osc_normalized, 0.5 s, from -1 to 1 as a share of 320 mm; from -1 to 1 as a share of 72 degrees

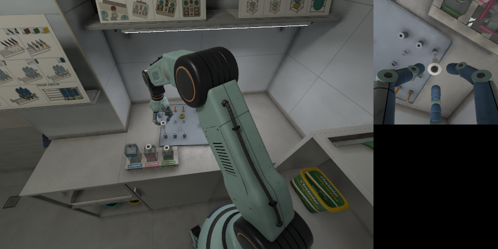R 572 117 1002, -1 0 -100, 32 95 0, 43, tips 0 -30 147, 26 15 147, -26 15 147. Base. Camera 42 182 1561, 61 -24 -76, -37 -93 0

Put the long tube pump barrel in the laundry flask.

[0.006, -0.005, -0.051, 0.000, 0.000, 0.000, 0.39, 0.000, 0.000, 0.000, 0.000, 0.000, 0.000, 0.000, 0.000, 0.000, 0.000, 0.000, 0.000]
